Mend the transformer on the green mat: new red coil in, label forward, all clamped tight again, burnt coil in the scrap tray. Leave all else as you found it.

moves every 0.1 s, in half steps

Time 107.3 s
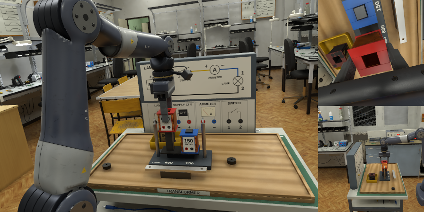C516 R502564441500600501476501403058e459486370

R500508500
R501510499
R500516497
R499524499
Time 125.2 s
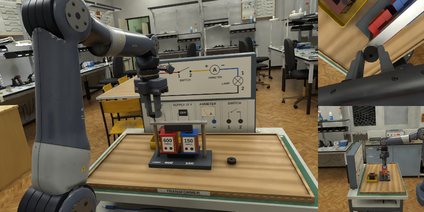C516 R490562444500600501576501436028e455485368

R499506499
R500508497
R501508499
R501510499
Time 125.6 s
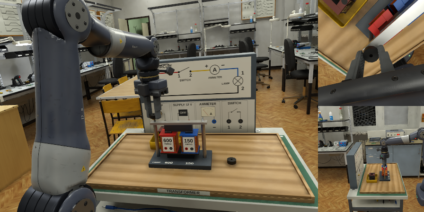C516 R490564444500600501576501436028e455485369

R501514499
R499508499
hold
hold
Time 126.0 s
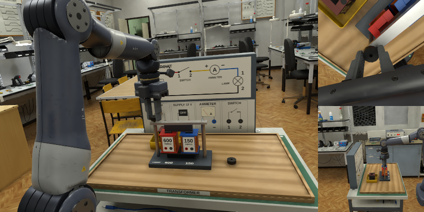C516 R490565444500600501576501435028e456485369

R500502497499520501500
R500502497499556501500
R500500497500582500500
R500500497500592500500
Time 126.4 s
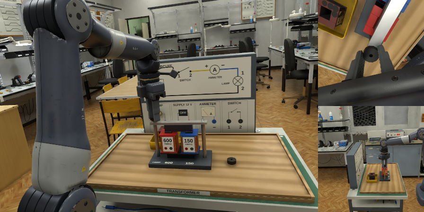C516 R490565444500600501542501409028e456485369

R500502497499594501500
R499502499500594500500
R499500499500592500500
R499500499499590501500
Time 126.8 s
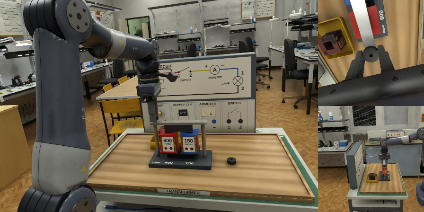C516 R490565444500600501474501403028e456485369

R500502497500592500500
R500502497500594500500
R499502499501592501500
R499502499501590501500
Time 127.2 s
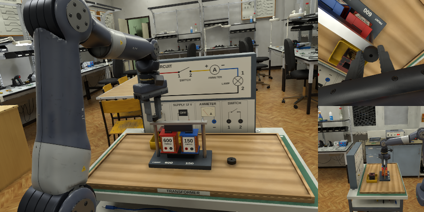C516 R490565444500600501418501442028e455485369

R499500499500592500500
R499500499500592500500
R499502499501592501500
R499502499501592501500
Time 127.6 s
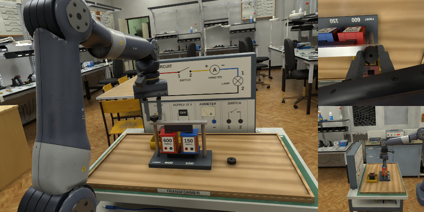C516 R490565444500600501400500508028e456485369

R499500499500592500500
R499500499500592500500
R499500499501592501500
R499502499501592501500
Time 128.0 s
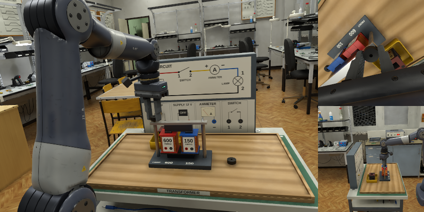C516 R490565444500600500428500569028e456485369

R499502499500592500500
R499500499501592501500
R499500499501592501500
R499502499500592500500
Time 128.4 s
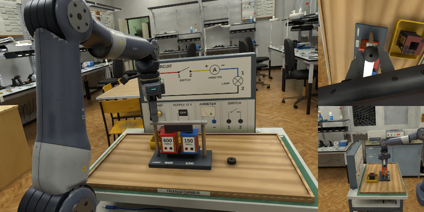C516 R490565444500600500489500599028e456485369

R499502499500592500500
R499500499501592501500
R500500497501592501500
R500502497501592499500
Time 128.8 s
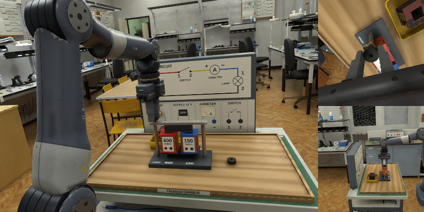C516 R490565444500600500554500584028e456485369

R500502497501592499500
R499500499500592500500
R499500499500592500500
R500500497500590500500
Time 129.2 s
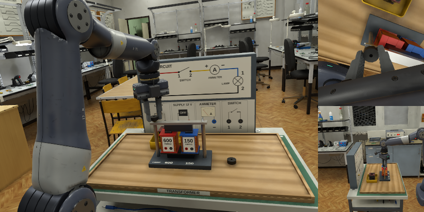C516 R490565444500600500595500530028e456485369

R500502497500592500500
R500502497500588500500
R500502497500556500500
R499502499500522500500
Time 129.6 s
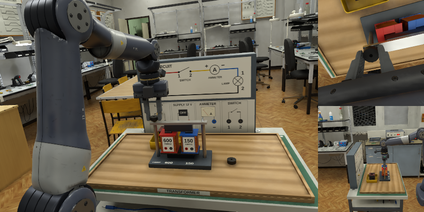C516 R490565444500600500598500480028e456485369

hold
hold
R500500500500500500500
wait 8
R499500499500494500510
R499500499500480500507
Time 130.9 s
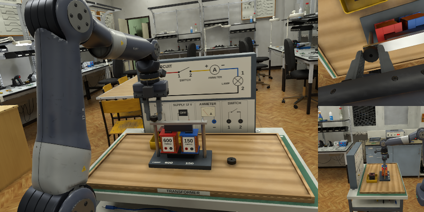C516 R490565444500600500598500480029e456485369

R500502497500444500500
R501500499501408499500
R501498499500390500500
R500498497500388500500
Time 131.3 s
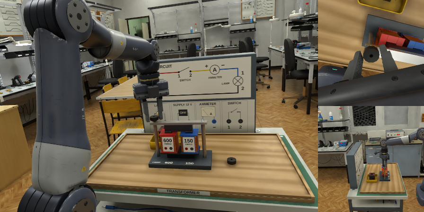C516 R490565444500600500592500538035e456485369

R500500497500388500500
R500500500500388500500
R500500500500386500500
R501500499500388500500
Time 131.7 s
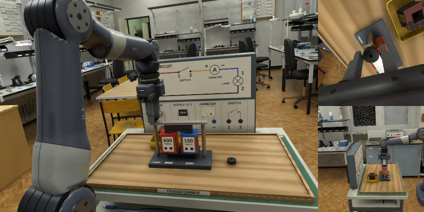C516 R490565444500600501533499594035e456485369

R500498497500388500500
R500498497500388500500
R499500499500388500500
R500500500500386500500
